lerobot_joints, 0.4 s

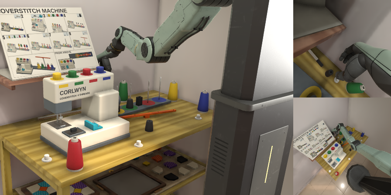R joints 13 48 50 19 -67 -34, 839 -97 159, -2 -1 -100, 95 31 -2, 45, tips 19 24 149, 31 88 150, 8 89 150, -13 48 80. Torso joints 675. Base. Camera -598 759 615, 74 -60 -31, -61 -79 6
{"j1.pos": 13.0, "j2.pos": 47.8, "j3.pos": 49.7, "j4.pos": 18.8, "j5.pos": -66.9, "j6.pos": -33.5, "grip.pos": 39, "thumb_x.pos": 19.2, "thumb_y.pos": 24.2, "thumb_z.pos": 148.7, "index_x.pos": 31.0, "index_y.pos": 88.0, "index_z.pos": 150.1, "middle_x.pos": 7.9, "middle_y.pos": 88.5, "middle_z.pos": 149.7, "ring_x.pos": -13.3, "ring_y.pos": 48.4, "ring_z.pos": 79.8, "t1.pos": 674.5, "forward.pos": 0.0, "left.pos": 0.0, "turn_left.pos": 0.0}

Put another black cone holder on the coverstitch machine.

{"j1.pos": 13.0, "j2.pos": 47.7, "j3.pos": 50.5, "j4.pos": 18.7, "j5.pos": -67.5, "j6.pos": -33.2, "grip.pos": 39, "thumb_x.pos": 19.3, "thumb_y.pos": 24.0, "thumb_z.pos": 148.7, "index_x.pos": 30.9, "index_y.pos": 88.1, "index_z.pos": 150.0, "middle_x.pos": 7.9, "middle_y.pos": 88.6, "middle_z.pos": 149.7, "ring_x.pos": -13.3, "ring_y.pos": 48.8, "ring_z.pos": 80.1, "t1.pos": 661.6, "forward.pos": -0.2, "left.pos": 0.0, "turn_left.pos": 0.0}
